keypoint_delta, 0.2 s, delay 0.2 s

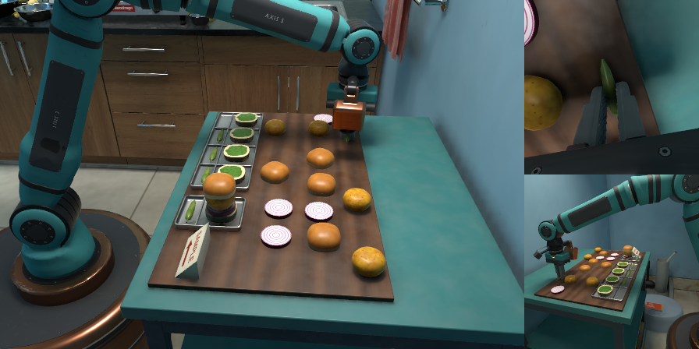R 203 493 930, 0 100 0, 97 0 -23, 12. Base. Camera 518, -1 55 84, 100 1 0

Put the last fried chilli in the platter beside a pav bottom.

R491480503505501499496501501 B500500500
